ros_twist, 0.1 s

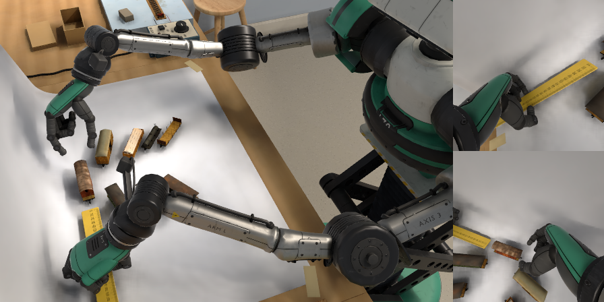R 734 -212 73, -1 44 -90, 100 0 -1, 26, tips 15 18 124, 15 75 125, 6 43 74, -10 40 66, -22 39 60. L 737 65 15, -1 -3 -100, -100 1 1, 18, tips 17 -24 107, 17 -68 108, 6 -45 64, -10 -41 58, -22 -41 52. Camera 669 494 723, -25 -65 -72, -94 35 1

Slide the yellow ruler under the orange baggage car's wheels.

right_twist: {linear: {x: -0.002, y: 0.001, z: -0.005}, angular: {x: 0.00, y: 0.00, z: 0.00}}
right_gripper: {position: 0.026}
right_thumb: {thumb_x: 0.000, thumb_y: 0.000, thumb_z: 0.000}
right_index: {index_x: 0.000, index_y: 0.000, index_z: 0.000}
right_middle: {middle_x: 0.000, middle_y: 0.000, middle_z: 0.000}
right_ring: {ring_x: 0.000, ring_y: 0.000, ring_z: 0.000}
right_little: {little_x: 0.000, little_y: 0.000, little_z: 0.000}
left_twist: {linear: {x: 0.001, y: 0.000, z: -0.005}, angular: {x: 0.00, y: 0.00, z: 0.00}}
left_gripper: {position: 0.002}
left_thumb: {thumb_x: 0.000, thumb_y: 0.000, thumb_z: 0.000}
left_index: {index_x: 0.000, index_y: 0.000, index_z: 0.000}
left_middle: {middle_x: 0.000, middle_y: 0.000, middle_z: 0.000}
left_ring: {ring_x: 0.000, ring_y: 0.000, ring_z: 0.000}
left_little: {little_x: 0.000, little_y: 0.000, little_z: 0.000}
